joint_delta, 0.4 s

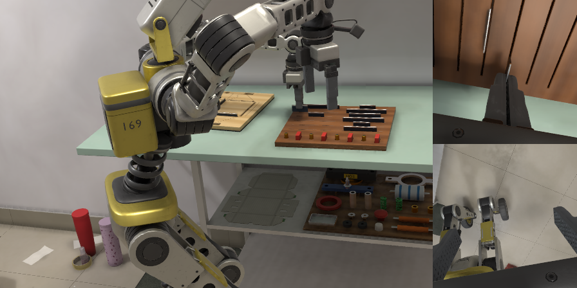R joints -7 131 30 113 -45 90 -143, 330 -280 326, 0 0 -100, 0 -100 0, 110. L joints 86 52 -93 86 88 -84 -2, 497 303 72, 0 0 -100, -58 -81 0, 1. Torso joints 351. Base. Camera -159 -1466 811, 19 89 -41, 96 -25 -12

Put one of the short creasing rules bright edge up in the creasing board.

L488709512679488502452499 B500500500
